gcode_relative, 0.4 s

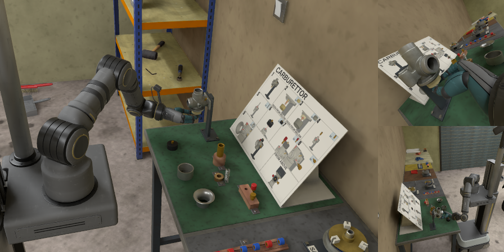R 520 302 106, 97 17 -17, 17 -98 0, 5, tips 12 27 104, 13 53 105, 5 37 62. Base. Camera 89 -865 903, 27 78 -56, 95 -29 6

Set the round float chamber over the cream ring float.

G91 G1 X0.0 Y0.0 Z0.0 A0.0 B0.0 C0.0 S67.8
M100 (thumb) 0.3 -32.7 0.2
M100 (index) 5.1 31.3 0.5
M100 (middle) -0.9 40.4 42.6
